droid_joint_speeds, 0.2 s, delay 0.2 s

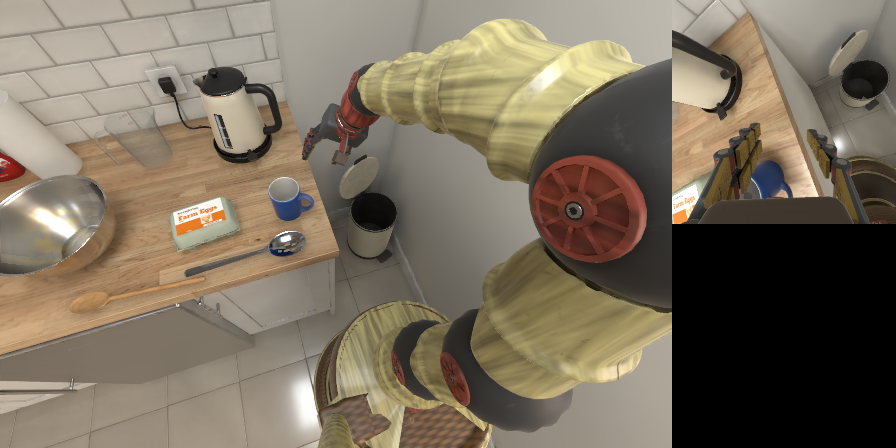R joints 3 -6 11 120 28 34 -1, 549 47 1030, 42 24 -88, -30 -87 -39, 66. Torso joints 98. Camera 38 171 1573, 48 -15 -86, -30 -95 0

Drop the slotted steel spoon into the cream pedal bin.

[-0.02, -0.16, -0.08, 0.09, 0.19, 0.39, 0.57, 0.50, 0.000]
